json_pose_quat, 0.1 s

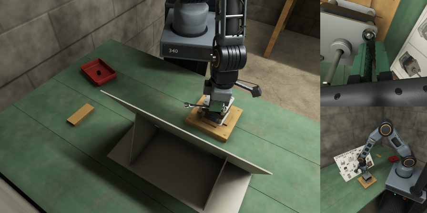R 443 120 916, 1 0 -100, 100 3 1, 10. Base. Camera 967 16 1465, -66 -10 -74, -16 99 1
{"arm": {"position": [0.443, 0.120, 0.916], "rotation": [0.003, 0.697, 0.717, 0.004], "gripper": 0.010}, "base": [0.000, 0.000, 0.000]}

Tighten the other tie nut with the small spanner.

{"arm": {"position": [0.444, 0.120, 0.915], "rotation": [0.003, 0.692, 0.721, 0.004], "gripper": 0.000}}
